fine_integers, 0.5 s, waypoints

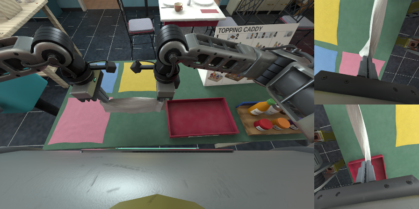R 318 -15 184, 0 7 -100, 100 4 0, 2. L 315 202 183, 0 -7 -100, -100 -4 0, 2. Base. Head 0 62. Camera 104 0 531, 47 0 -88, 0 -100 0
31840,-1475,18436,-21354,-22321,-726,186,31517,20196,18282,22276,-21430,758,185,0,0,0,0,10814

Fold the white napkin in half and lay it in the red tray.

31857,-1482,18389,-21357,-22322,-726,79,31501,20194,18256,22281,-21426,743,19,-11,0,2,1,10810
